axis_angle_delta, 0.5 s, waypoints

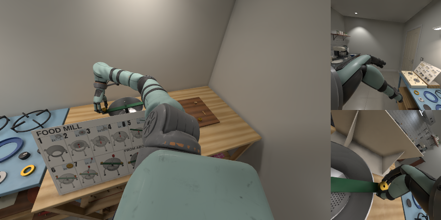R 429 -499 167, 0 0 -100, 6 100 0, 24, tips 13 20 105, 17 57 105, 3 57 105. L 391 249 585, 70 -47 -55, -67 -69 -27, 81, tips 13 10 103, 18 -89 104, 3 -89 105. Base. Head -80 43. Camera 23 -83 630, 10 -72 -69, -98 -17 3

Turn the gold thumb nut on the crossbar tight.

right position: 0.0 0.1 0.0; rotation: 0.01 0.02 -1.00 8.5; gripper: 0.7; thumb: 0.1 0.9 -0.2; index: 0.0 -0.6 -0.1; middle: 0.0 -0.3 0.0
left position: -0.1 0.0 0.0; rotation: -0.95 -0.03 0.30 0.2
base: -0.1 0.0 0.0
